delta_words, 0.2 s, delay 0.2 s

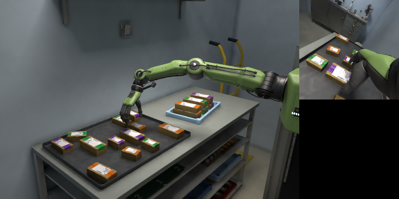R -72 554 1247, 11 99 -7, -65 2 -76, 80, tips 15 -1 124, 21 94 125, 4 94 125, -12 95 122. Base. Camera 1438, 1 34 94, 100 -2 0

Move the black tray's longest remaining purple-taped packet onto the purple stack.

R right 1 away 2 tipaway 0 open 1t500500500i500500500m500500500r500500500 B511500505
